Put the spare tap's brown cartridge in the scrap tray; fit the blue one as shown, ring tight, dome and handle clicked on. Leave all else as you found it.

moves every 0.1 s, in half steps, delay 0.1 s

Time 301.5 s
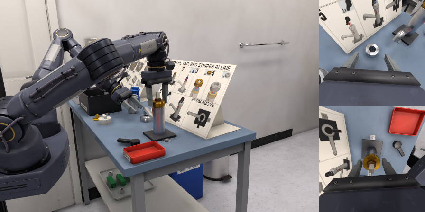C515 R495562486500600500411500454060e460511417 L471581538573565477471500404079e376498586

R498498498500612500500
R498498498500610500500e491484504
R498498500500612498500
R500500498500610500500
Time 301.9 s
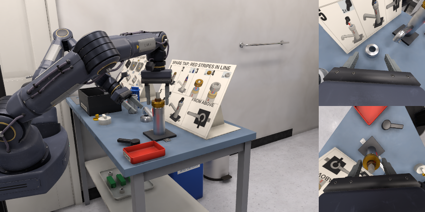C515 R495562486500600500407500536060e458507417 L471581538573565477471500404079e376498586

R498498498500610500500e489484506
R498498498500608500500
R498498498500610500500
R498498498500608500500e489484508
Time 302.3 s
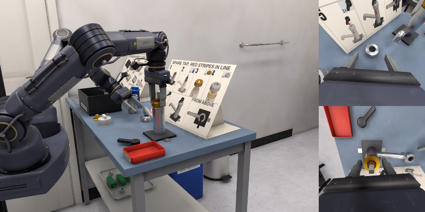C515 R495562486500600500454500589060e456503418 L471581538573565477471500404079e376498586

R500498498500608500500
R500498498500612500500
R498498498500610500500e488486511
R498498498500610500500
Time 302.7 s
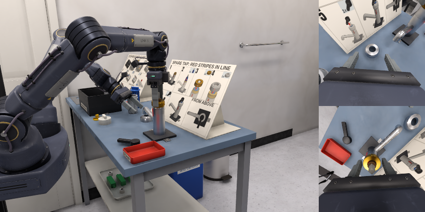C515 R495562486500600500534500594060e453499421 L471581538573565477471500404079e376498586

R498500498500610500500
R498498498500608498500e488484511
R498498498500610498500
R498500498500604500500
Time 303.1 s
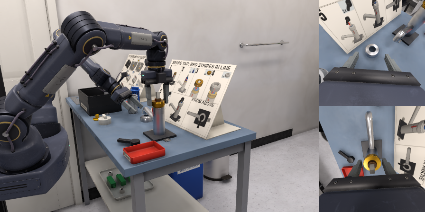C515 R495562486500600500596500529060e449495423 L471581538573565477471500404079e376498586

R498498498500570500500
R500498498500526500500
hold
hold
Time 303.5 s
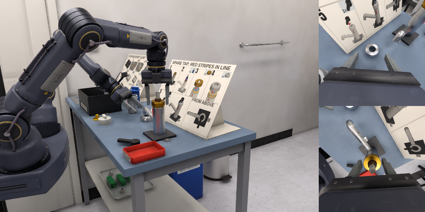C515 R495562486500600500600500498060e447493425 L471581538573565477471500404079e376498586

R498498498500500500460
R498498498500500500460
R498498498502500500460
R500498498502500498460
R496498499500500500490
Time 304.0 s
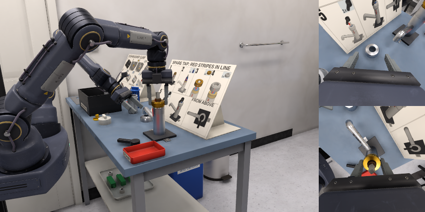C515 R496562486500600500600500498050e447493425 L472581538573565477471500404079e376498586

R496498499500498500490
R496498499500494500490
R496498499500458500500e511512494
R496498499500416500500
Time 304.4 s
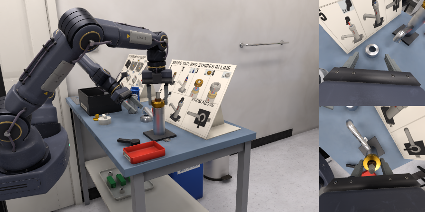C515 R496562486500600500600500503049e447493424 L471581538573565477471500404079e376498586

R496498499500394500500
R496496499500390500500
R496496499500388500500e518520488
R496496499500386500500
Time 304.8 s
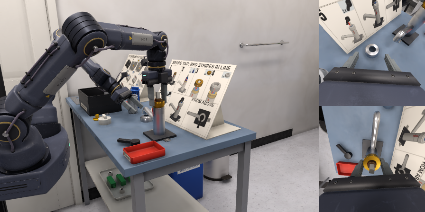C515 R496562486500600500561500579049e451497421 L471581538573565477471500404079e375498586

R496496499500388500500
R496496499500390502500e516522491
R496496499500388502500
R496496499500388502500
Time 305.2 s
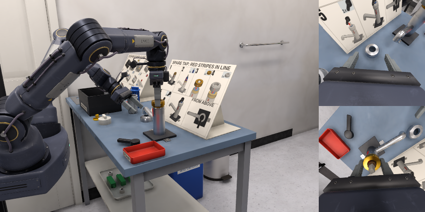C515 R496562486500600500484500599049e454501419 L471581538573565477471500404079e375498586

R496496499500386500500e517524492
R496494499500388502500
R496494499500388502500
R496494499500388500500e515522495
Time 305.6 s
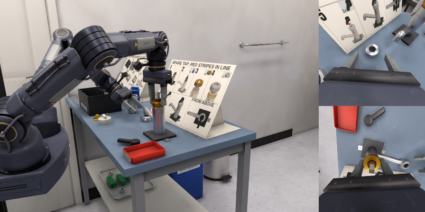C515 R496562486500600500416501554049e457505418 L472581538573565477471500404079e375498586

R496494499502388502500
R496494499500390502500
R496494499500390502500e514522499
R496494499500388502500
